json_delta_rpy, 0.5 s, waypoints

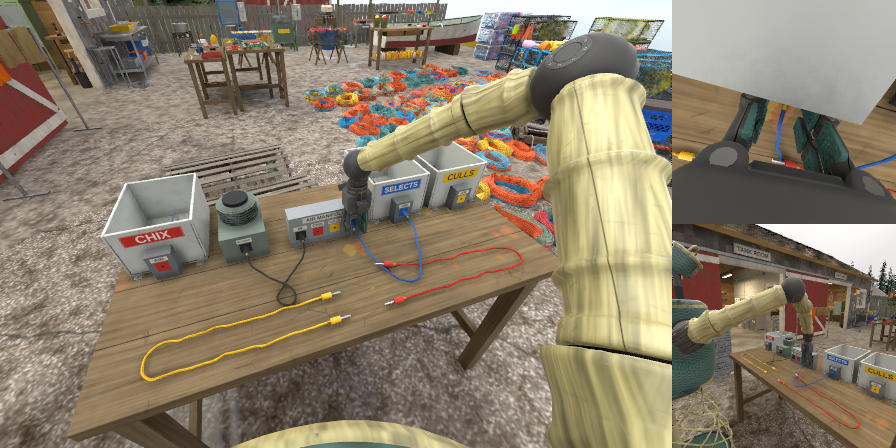R 809 -214 887, -1 0 -100, 14 -99 0, 40. Base. Head -11 40. Camera 135 -17 1490, 75 -15 -64, -19 -98 0

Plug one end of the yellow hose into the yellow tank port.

{"arm": {"position": {"x": -66.9, "y": 25.3, "z": 44.2}, "rotation": {"roll": 1.2, "pitch": -9.1, "yaw": -6.4}}}
